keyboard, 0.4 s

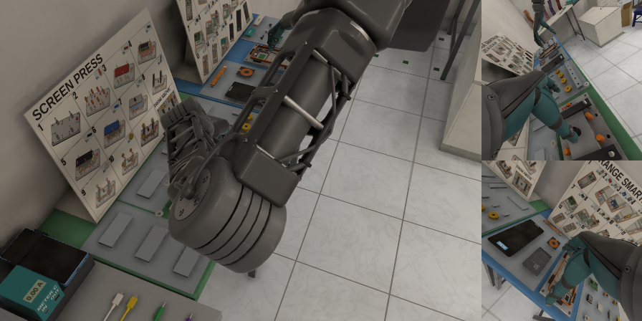R 161 710 1111, 0 100 0, -98 0 21, 96, tips 15 -12 123, 21 106 124, 4 106 125, -13 107 122. L -41 722 684, -1 100 3, -33 2 -94, 68, tips 15 10 124, 15 -102 125, 6 -44 74, -10 -40 66. Base. Camera 801, 1 73 68, 100 -2 0

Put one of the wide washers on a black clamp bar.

L> a75 f2 w3 q12 l1 x31 thumb 0 -14 -13 index 0 12 -17
